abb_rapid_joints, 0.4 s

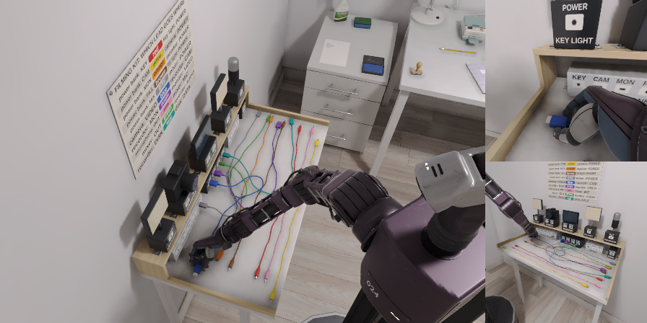R joints -23 40 0 66 -2 3 105, 329 -457 793, 53 36 -76, 55 -84 -1, 15, tips 12 20 104, 13 58 105, 6 36 62, -9 34 55, -18 33 50. Torso joints 825. Base. Camera 510 113 2048, -32 -53 -78, -85 52 0
MoveAbsJ [-22.9,39.8,-0.5,66.4,-1.6,3.2,104.7], vmax, fine, tool0;
g_MoveTo 14.6;
Set_thumb [12.4,19.8,104.3];
Set_index [12.8,58.0,105.1];
Set_middle [5.7,36.0,62.4];
Set_ring [-8.7,33.7,55.3];
Set_little [-18.2,33.3,50.0];
Set_torso [824.9];
Set_base [0.0,0.0,0.0];

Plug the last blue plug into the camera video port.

MoveAbsJ [-22.8,39.5,-0.4,66.0,-1.7,3.3,104.5], vmax, fine, tool0;
Set_thumb [12.6,19.8,104.3];
Set_index [12.8,57.9,105.0];
Set_middle [5.7,36.0,62.5];
Set_ring [-8.8,33.6,55.2];
Set_little [-18.0,33.3,50.1];
Set_base [-0.1,-0.1,0.0];
